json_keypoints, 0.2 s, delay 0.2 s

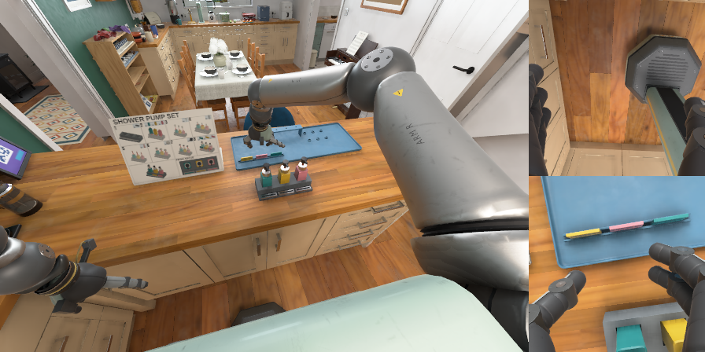R 749 -129 1096, 40 -4 -92, -7 -100 1, 60, tips 0 -39 145, 23 38 147, 0 38 146, -23 103 129. L 299 362 1038, 0 0 -100, 0 -100 0, 126, tips 0 76 145, 23 -74 147, 0 -74 147, -23 -74 147. Base. Camera 132 -15 1589, 65 -15 -75, -22 -98 0
{"right": {"points": [700.6, -125.0, 1205.5, 751.4, -89.6, 1095.2, 745.8, -168.9, 1095.9], "thumb": [0.0, -39.3, 144.9], "index": [23.0, 38.0, 147.0], "middle": [0.0, 37.9, 146.4], "ring": [-23.0, 103.0, 128.7]}, "left": {"points": [298.7, 361.6, 1158.3, 298.9, 288.8, 1038.2, 299.0, 434.9, 1038.5], "thumb": [0.0, 75.7, 144.9], "index": [23.0, -74.1, 146.5], "middle": [0.0, -74.1, 146.5], "ring": [-23.0, -74.1, 146.5]}, "base": [0.0, 0.0, 0.000]}

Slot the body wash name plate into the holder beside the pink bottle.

{"right": {"points": [750.3, -150.8, 1130.4, 812.0, -111.4, 1027.2, 812.6, -191.6, 1028.1], "thumb": [0.0, -39.7, 144.9], "index": [23.0, 38.3, 147.0], "middle": [0.0, 38.3, 146.4], "ring": [-23.0, 103.1, 129.1]}, "left": {"points": [298.6, 361.7, 1158.3, 298.7, 288.9, 1038.1, 298.8, 435.0, 1038.5]}, "base": [0.0, -0.2, 0.000]}
